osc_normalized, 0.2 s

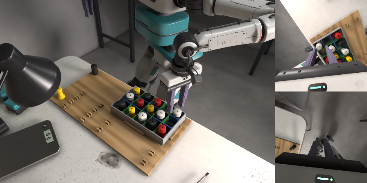R 318 -269 210, 0 0 -100, -84 -54 0, 24. L 255 432 93, 0 0 -100, 100 -3 0, 40. Base. Camera 637 828 669, -36 -64 -68, -87 49 -1

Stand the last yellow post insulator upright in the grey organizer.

[0.000, 0.000, 0.000, 0.000, 0.000, 0.000, 0.63, 0.176, -0.181, 0.026, 0.000, 0.000, 0.000, 0.37, 0.000, 0.000, 0.000]
